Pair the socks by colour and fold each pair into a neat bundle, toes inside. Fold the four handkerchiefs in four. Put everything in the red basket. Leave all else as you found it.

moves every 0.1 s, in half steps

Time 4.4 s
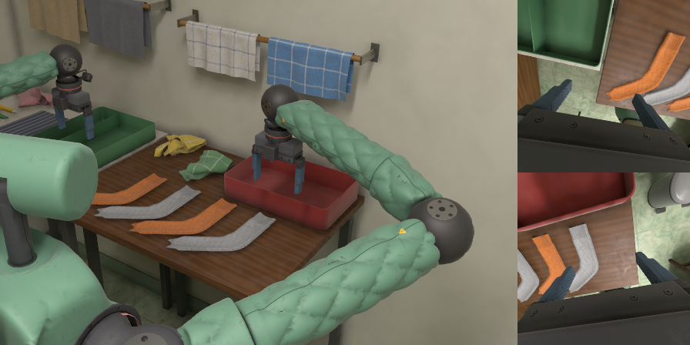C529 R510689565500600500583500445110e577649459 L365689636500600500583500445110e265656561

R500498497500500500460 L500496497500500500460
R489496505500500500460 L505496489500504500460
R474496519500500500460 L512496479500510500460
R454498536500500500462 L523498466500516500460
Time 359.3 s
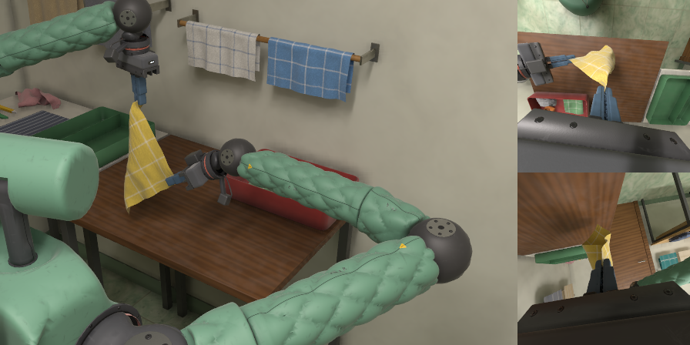C529 R443687565421551535459499409002e578661461 L425644584500600500424500565002e306631581

R515494487493502483500 L490508497500466500500e494504499
R517492485494504485500 L490506497500466500500e494504499
R517486485494504485500 L490506497500466500500
R517486485492504486500 L489506495500466500500
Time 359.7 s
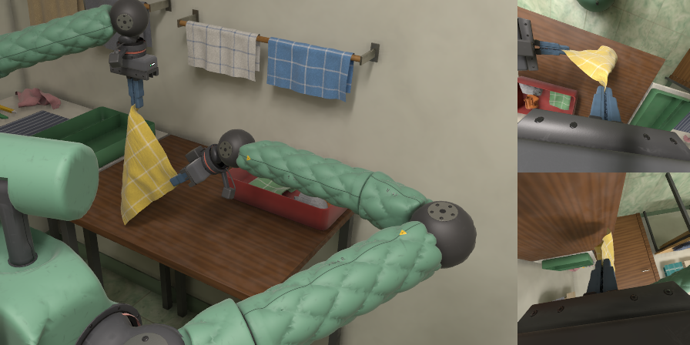C529 R446686563428561534457500410002e578650458 L423646584500600500411500545002e304631580

R515484487491504484500 L489506495500466500500
R512484486492504486500 L489506495500466500500
R512482486494502485500 L491506494500466500500e493500497
R514482485494502485500 L491508494500466500500e492500496
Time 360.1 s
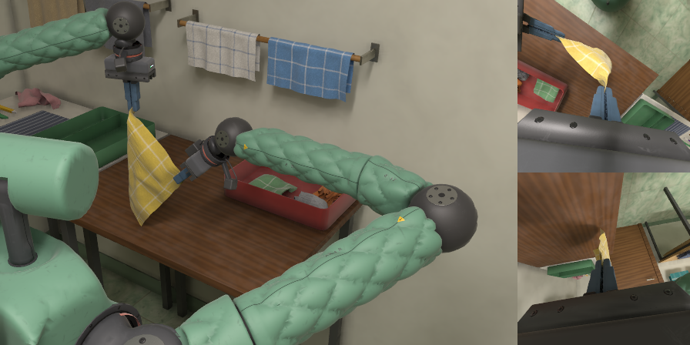C529 R448683561435569532455499411002e576641457 L420647584500600500403500524002e301631579

R512480486494504485500 L491506494500466500500
R509480486492504486500 L489508495500466500500
R506480488491504484500 L488506494500466500500
R507482490491504484500 L488508494500466500500
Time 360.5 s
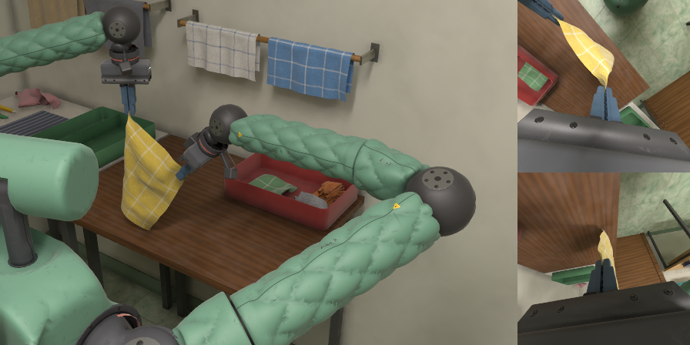C529 R451679558445578529453499412002e573632456 L418650583500600500400500497002e298632577

R506480488492504481500 L488508494500466500500
R508480487489504481500 L487510492500466500500e489502495
R507476485489504481500 L487510492500466500500
R505476484489504481500 L486510491500466500500
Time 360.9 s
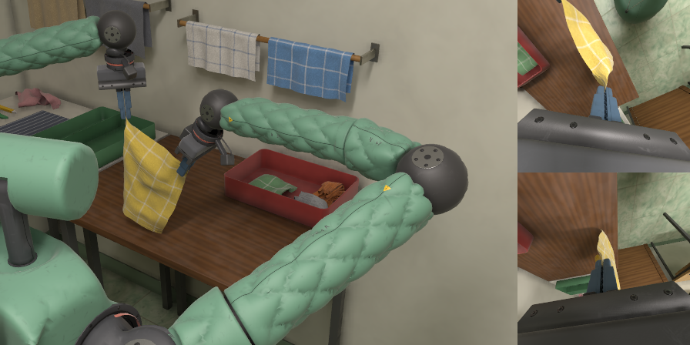C529 R452675556456587524450499413002e568622456 L415653583500600500404501473002e295632576

R503474483490504480500 L486512491500466500500
R503472483489504481500 L485512489500466500500
R502472482489504481500e464452511 L485510489500466500500
R502472482489504481500 L486510488500466500500
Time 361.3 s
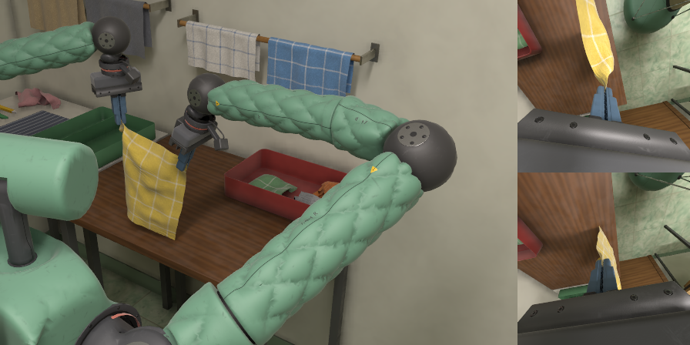C529 R452670553470594518448499415002e562612457 L412656581501600500413500450002e291634574

R499470481489504481500 L487508485500468500500e488502494
R499470481489504481500 L485508486500468500500
R499470481488504479500 L485506483500466500500
R498472480486502478500 L484504482500466500500
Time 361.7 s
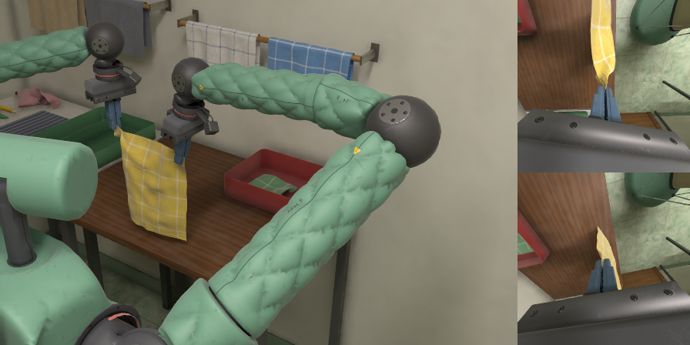C529 R452665550483598510445499416002e555602458 L409658578501600500428501431002e287635572

R494470477486500478500 L484504477500466500500
R491470477486500478500 L482502476500466500500
R492474479489500481500 L485502476500472500500
R494482485492500486500 L490498483500480500500e494498495
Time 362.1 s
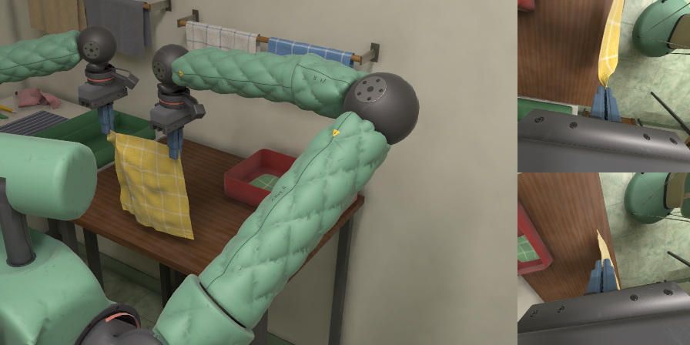C529 R450660546498600502445500416002e546593460 L405659574501600500444501417002e284636571

R497488490495500494500 L497498490
hold
hold
hold
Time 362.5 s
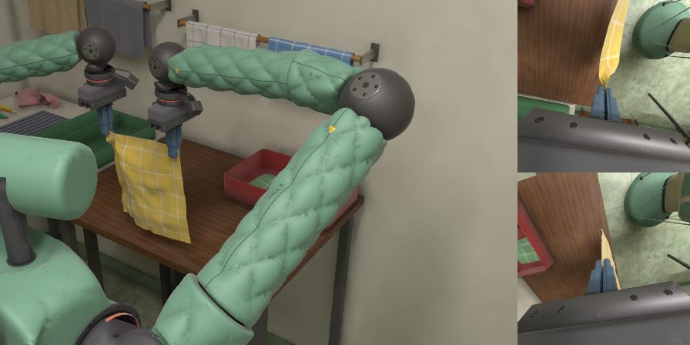C529 R450659545500600500445500416002e544592461 L405659574501600500447501416002e284636570

hold
hold
hold
hold
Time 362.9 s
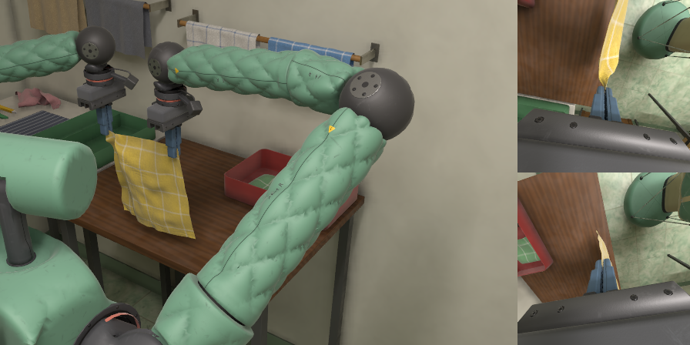C529 R450659545500600500445500416002e544592461 L405659574501600500446501416002e283636570

hold
hold
hold
hold
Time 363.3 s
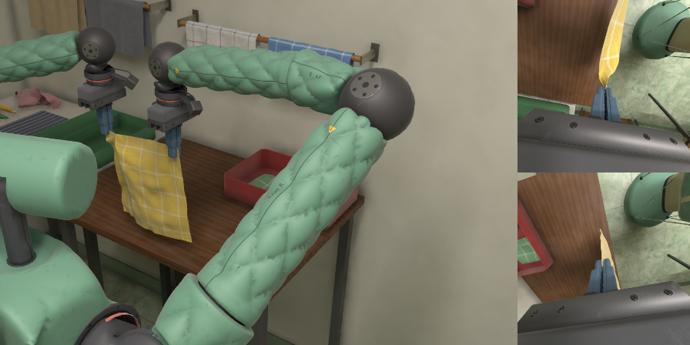C529 R450659545500600500445500416002e544592461 L405659574501600500446501416002e283636570

hold
hold
hold
hold
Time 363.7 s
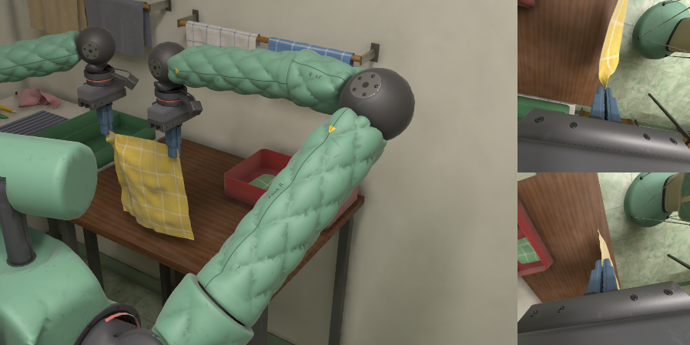C529 R450659545500600500445500416002e544592461 L405659574501600500446501416002e283636570

hold
hold
hold
hold
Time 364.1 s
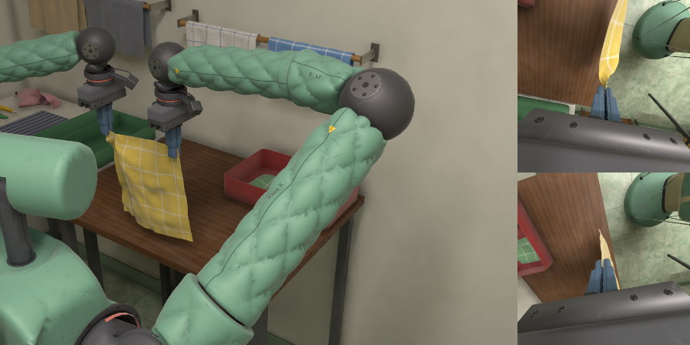C529 R450659545500600500445500416002e544592461 L405659574501600500446501416002e283636570

hold
hold
R495500486 L493500487
R487506475 L485504479
R480512462e493496500 L475510469
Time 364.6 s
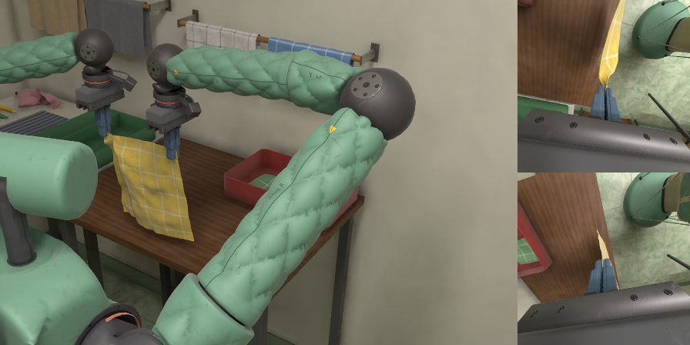C529 R449660543500600500445500416002e544591460 L404660572501600500446501416002e282637569

R476518456 L470518462
R474522454 L471524459
R476528456 L476528460
R476536456 L478534459
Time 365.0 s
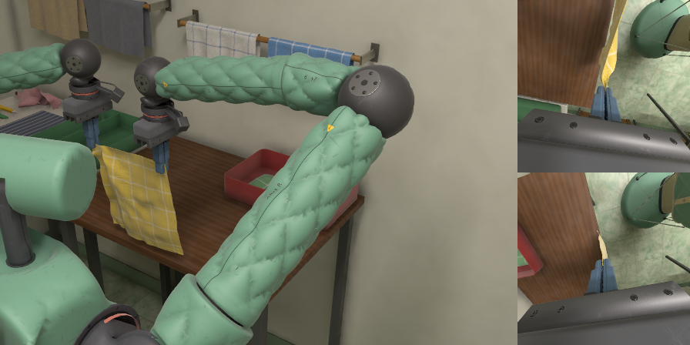C529 R443665535500600500445500416002e543590459 L398665565501600501447501416002e276642567

R475540459 L478540459e476524488
R480542465 L480544465
R484548472e492508520 L483548470
R493552483498500501500e496516525 L491550484497498502500
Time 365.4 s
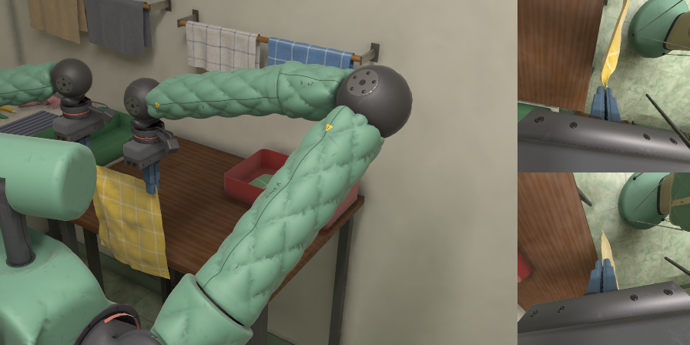C529 R439673528500600500445500416002e542590461 L394673558501600501446501416002e271647564

R498554494495500504500e501526532 L499554496495498504500
R504556502494500505500 L505556504495500504500
R507560507494500505500 L506558505495500504500
R509558509495500504500 L507556507494500505500
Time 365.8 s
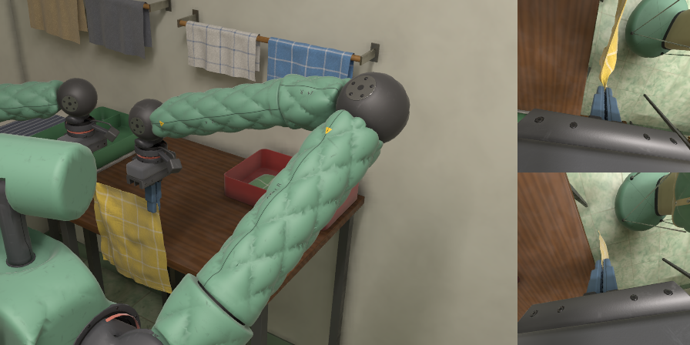C529 R439687528497600496446495416002e544596466 L394687558498600497447496415002e271651565

R507552510495500504500 L510552510494500505500
R509546513494502505500 L511544515494500505500
R513538518492502506500 L513538518494500505500e518498514
R519534523492500506500 L518534524491500504500
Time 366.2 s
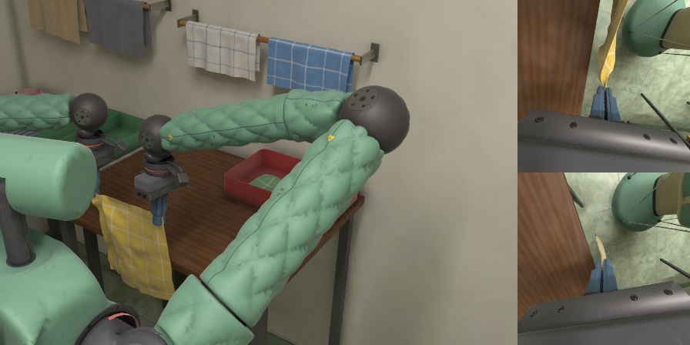C529 R441697531494599491445489417002e546604472 L396697562495599491447490416002e274653568

R524530530492500506500e512542526 L522528531492500506500
R527528537492500506500e512544526 L526526536492500506500
R528526542492500506500e510546527 L529524541492500506500
R532524544492500506500 L530522545491500504500
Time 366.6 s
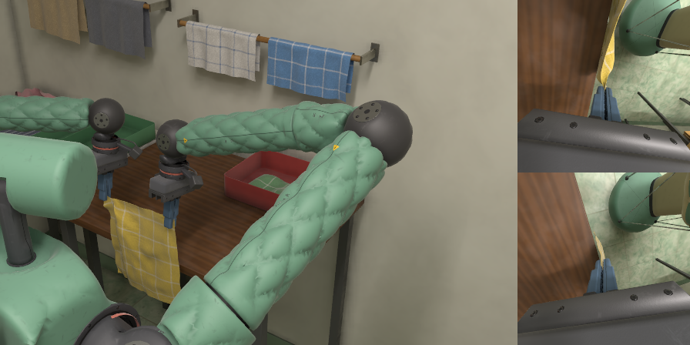C529 R446703538490598485446482418002e549612476 L400703568491599486448483417002e281651573

R533520545492500506500 L531520547492500506500
R533516545492500506500 L530516545492500506500
R530514545492500506500 L532512544494500505500
R530512542494500505500 L530510545495500504500e546492526
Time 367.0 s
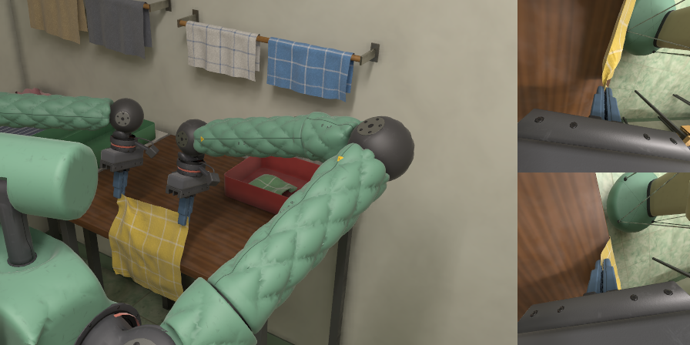C529 R453708549486597478447474419002e552621479 L407708580487597478449474418002e289650578

R530510542495500504500 L529510543495500504500e548490525
R532508544495500504500 L530506545495500504500e548492525
R530508545495500504500 L530506545495500504500e548498525
R531506547495500504500 L531504547495500504500e553498526
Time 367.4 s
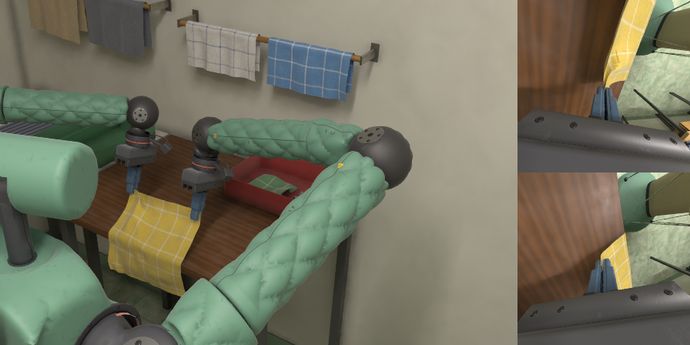C529 R460710559483595474448469420002e552627483 L413710590484595474449470419002e298648583

R532504544497500502500 L530504545495500504500e549498524
R530504542497500502500 L532502544e551496522
R529502541 L529502543498500501500e550498521
R529502541498500501500 L528502542e548498519
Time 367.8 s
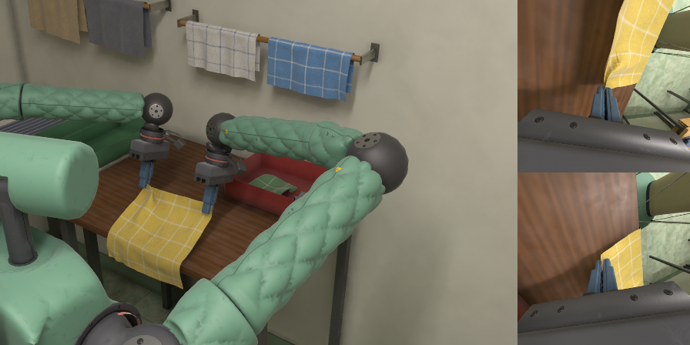C529 R466712569481594472449466421002e551631486 L420711600482594472450467420002e307647586

R530502542 L528502542
R529502543e483520527 L529500541
R530502542 L528500542
R528500539 L528500542
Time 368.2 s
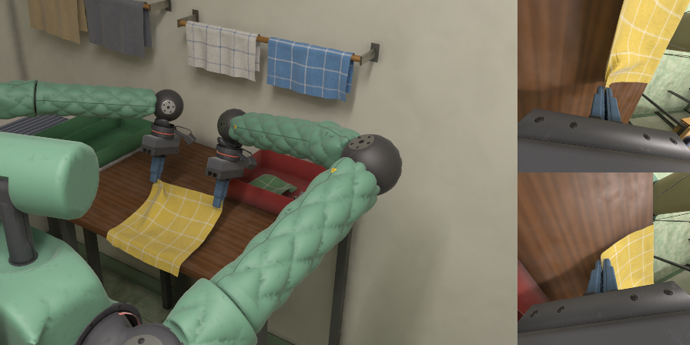C529 R472713578481594471449465422002e549633489 L426712609482594471450466420002e314646589

R528500539 L528500542
R526500540 L528498539
R527500537 L524498537e547498513
R522498531 L521498529
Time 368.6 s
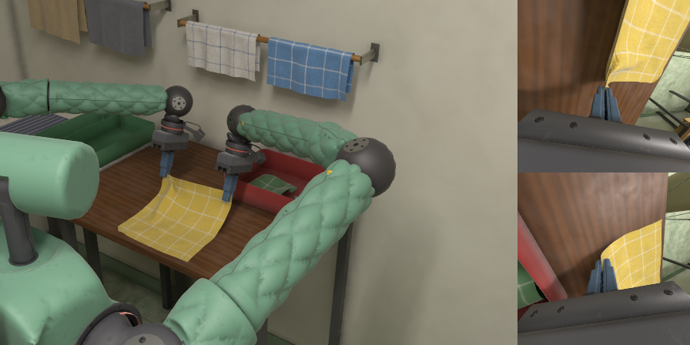C529 R478713587481594471449465422002e548637492 L431713618482594471450466420002e322646591

R515496521 L515496521
R507496510 L507496510
L504496502
hold
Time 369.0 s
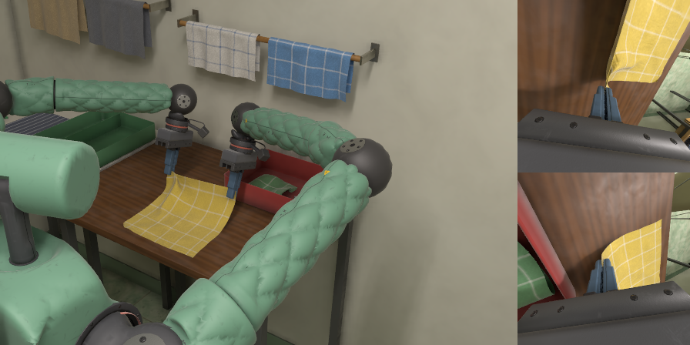C529 R480713590481594471449465421002e546637494 L433713621482594471450466420002e324646592

L500496497
hold
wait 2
R497494490505500496500 L497492490504500499500
R493490480510500493500 L493488480512500499500
